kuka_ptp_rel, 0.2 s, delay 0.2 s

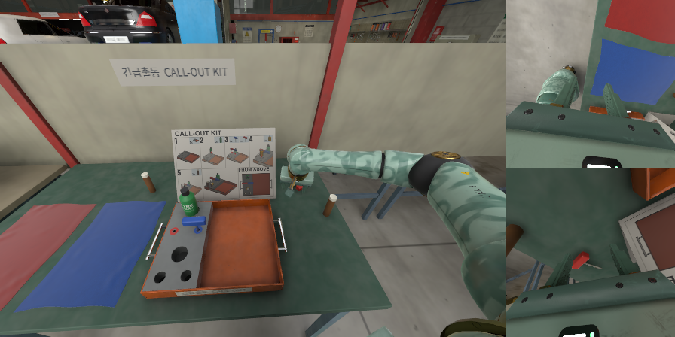R joints 84 53 -93 93 84 -86 -74, 568 -351 73, 30 -21 -93, 55 83 -1, 70. L joints 62 75 -37 106 140 -140 -29, 422 444 232, 0 0 -100, 94 -34 0, 50. Torso joints 311. Base. Head -20 38. Camera 158 -29 560, 74 -27 -62, -34 -94 0

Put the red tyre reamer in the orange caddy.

R: PTP_REL {A1 -3.03, A2 4.73, A3 0.64, A4 -4.73, A5 -0.97, A6 20.56, A7 -27.19}
L: PTP_REL {A1 -0.04, A2 -0.03, A3 0.02, A4 -0.09, A5 -0.05, A6 0.01, A7 -0.09}
